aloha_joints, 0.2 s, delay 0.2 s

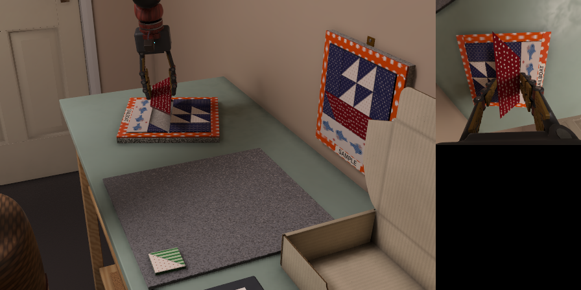R joints -38 21 23 77 -1 51 -35, 567 423 113, 10 7 -99, -95 29 -8, 56. Torso joints 119. Base. Camera 271 -937 653, 29 84 -46, 95 -32 0
[-0.670, 0.373, 0.396, 1.345, -0.009, 0.897, -0.606, 0.43, 0.119, 0.000, 0.000, 0.000]

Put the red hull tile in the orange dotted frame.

[-0.694, 0.550, 0.360, 1.203, 0.001, 1.026, -0.567, 0.40, 0.119, 0.000, 0.000, 0.000]
